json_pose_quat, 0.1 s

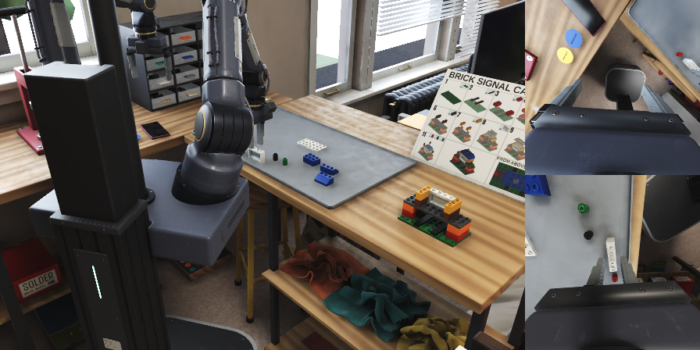R 443 -147 67, 0 0 -100, -86 52 0, 28. L 433 187 268, 0 0 -100, 0 -100 0, 110. Base. Camera -863 -585 700, 84 27 -48, 29 -96 -3
{"right": {"position": [0.443, -0.147, 0.067], "rotation": [0.000, 0.491, -0.871, 0.000], "gripper": 0.028}, "left": {"position": [0.433, 0.187, 0.268], "rotation": [0.000, -1.000, 0.000, 0.001], "gripper": 0.110}, "base": [0.000, 0.000, 0.000]}

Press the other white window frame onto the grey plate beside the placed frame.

{"right": {"position": [0.443, -0.146, 0.066]}}
